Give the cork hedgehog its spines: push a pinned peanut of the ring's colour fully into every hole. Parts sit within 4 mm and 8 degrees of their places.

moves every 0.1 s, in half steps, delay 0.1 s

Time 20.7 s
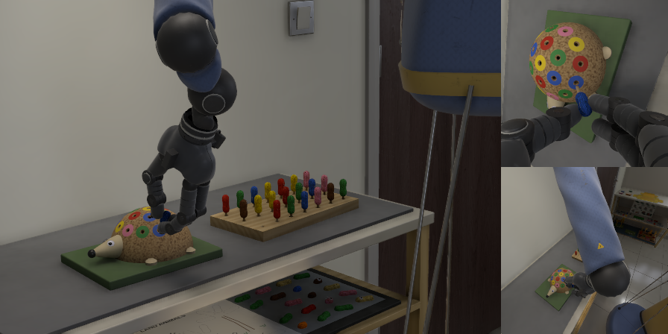C514 R455604594463586535566550445008t500486677i515513678m485520678e465460643

R499510508e514508525
R494506509
R498516511
R494512515
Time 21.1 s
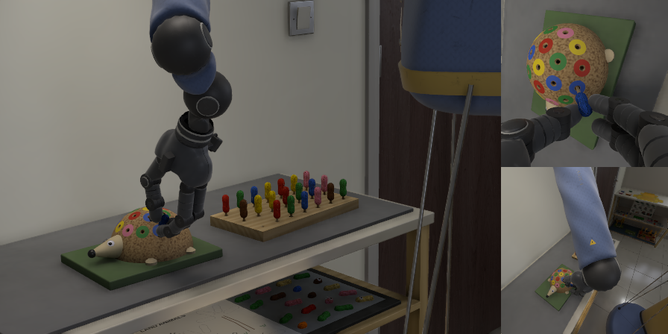C514 R454607597464587535567550444008t500486677i515513678m485520678e467462647

R494514515
R496510511
hold
hold
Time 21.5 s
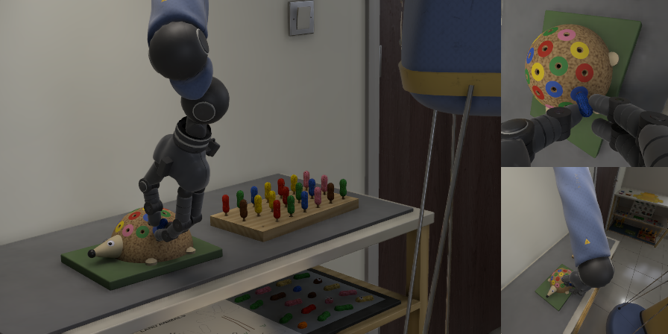C514 R453609599464587534567550444007t500487677i515514678m485520678e468463649

hold
Rt500499500i500496499
R502498499t500501500i500499500
Rt500499500i500501500m500502500
R502494496t500498500i500503500m500503500
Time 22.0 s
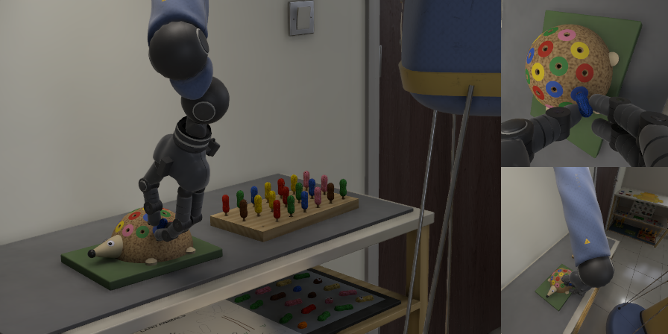C514 R453609599464587534567550444009t500485677i515515679m485520678e469463649

R507480482t500496500i500503500m500505500
R517466472i500503500m500503500
R532462499494500499500t500496500i500503500m500499500e518470531
R544470539489502496500t500497500m500496500e553452588
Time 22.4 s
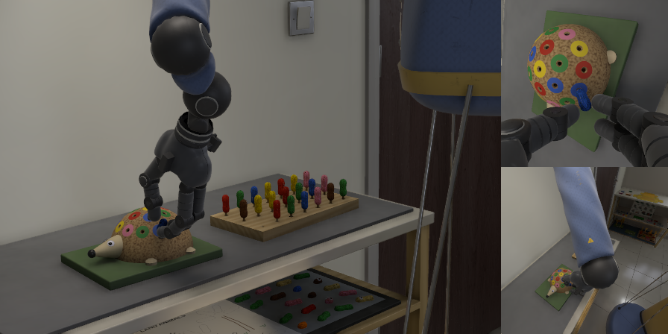C514 R456604597464587533567549444017t500481677i515519679m485524678e468460649

R546480565484502492500e586456628
R536488565481500492500e605470641
R531498562481500492500
R523490558482500493500
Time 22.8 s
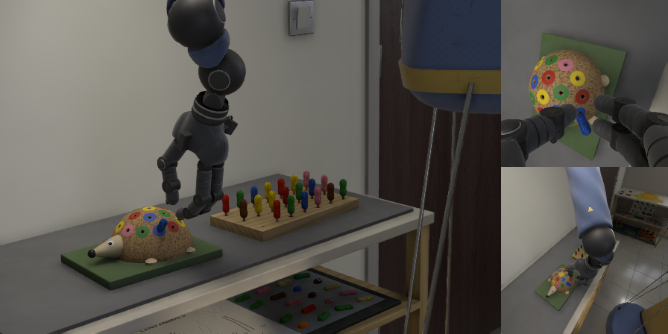C514 R464602610469592523569538438018t500479677i515520679m485520678e487453674

R526494555481500492500t500500499
R526496555480500490500
R525496556478498491500e641494602
R524498559477498492500
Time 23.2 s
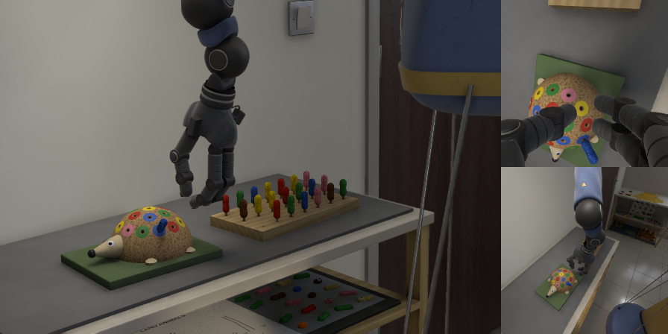C514 R469601622475596510571525434018t500479676i515520679m485520678e513451697

R525498564476500491500
R526500568476500491500
R527500577472500489500e644504559
R531504589468500487500e642506549
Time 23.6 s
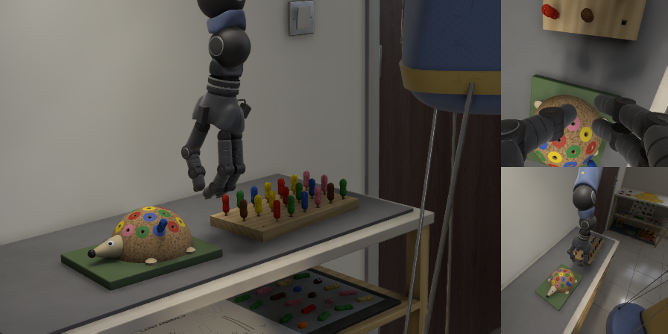C514 R473602634481598495572511432018t500479676i515520679m485520678e542451712

R536506598468500487500e637518540
R538508604468500487500e634542532
R535510601470502487500e618560524
R534514592477502490500e591562515
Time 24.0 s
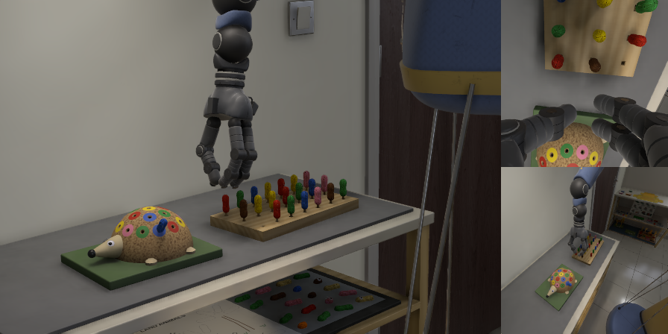C514 R481603655491596472572487432018t500479676i515520679m485520678e569458719

R525518571484500492500e554548505
R517522550489500496500e521526502
R509518526
hold
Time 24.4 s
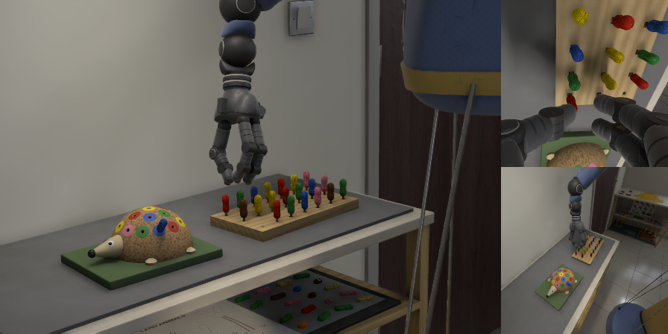C514 R486608670495592461571476434018t500479676i515520679m485520678e577464720

hold
hold
hold
R502498499
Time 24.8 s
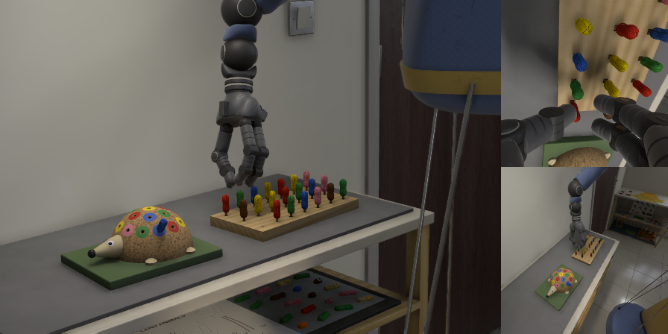C514 R486609670495592462571476434018t500479676i515520679m485520678e577464720

hold
R499496498
R499496498
hold
hold
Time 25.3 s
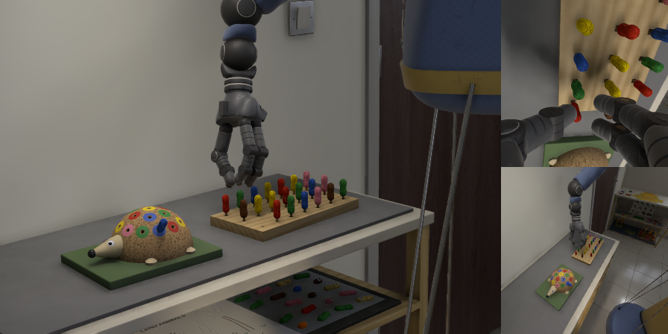C514 R485609670495592462571476434018t500479676i515520679m485520678e577464720

R500514497
R499530498502498499500e480526497
R499538498e485534496
R499534498
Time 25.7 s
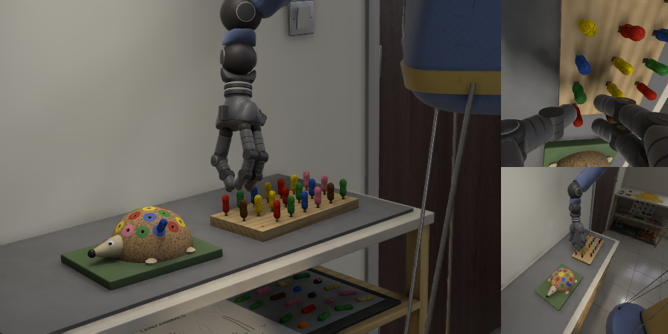C514 R485613670496593462571476434018t500479676i515520679m485520678e574468720

R500520497
R502504496
hold
hold
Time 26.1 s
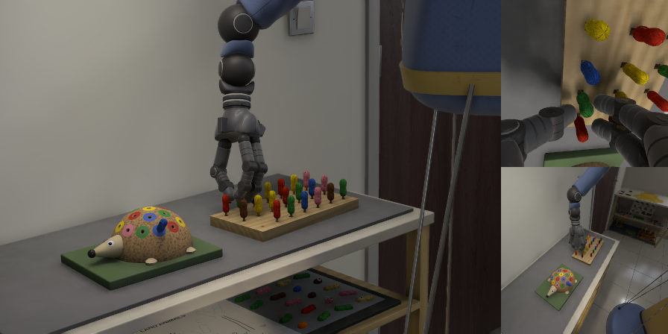C514 R485617670496593463572476434018t500479676i515520679m485520678e573470719

hold
hold
Rt500507500i500489497
hold
Ri500489497
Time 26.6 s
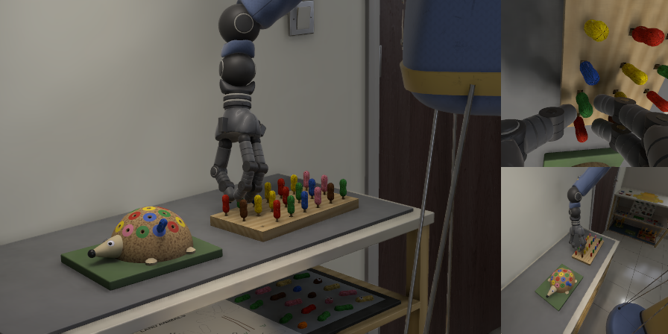C514 R485617670496593463571476434013t500482676i515516678m485520678e573470719

Rt500504500i500489497
Rt500506499
Rt500508499i500489497
Rt500510498i500488496
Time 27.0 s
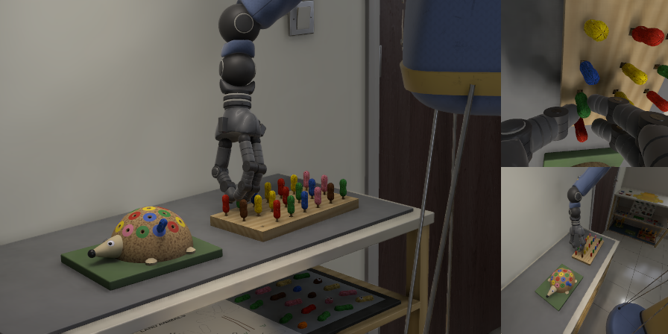C514 R485617670496593463572477434009t500484678i515512678m485520678e574470719

Rt500512496i500486494
Rt500512495
hold
hold
